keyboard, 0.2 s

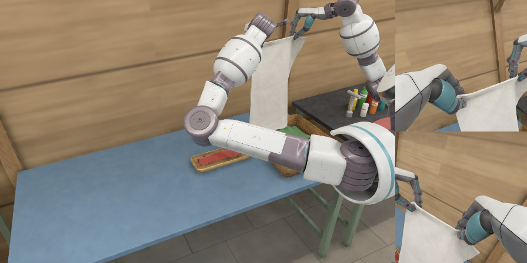R 431 444 1481, -42 90 13, -55 -37 75, 0, tips 18 49 153, 31 61 154, 6 63 154. L 249 460 1401, 22 85 47, 36 38 -85, 0, tips 22 -47 153, 30 -66 155, 7 -60 154. Base. Camera 1898, -2 55 84, 100 4 0

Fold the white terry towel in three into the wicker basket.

B -1 -26 0.0
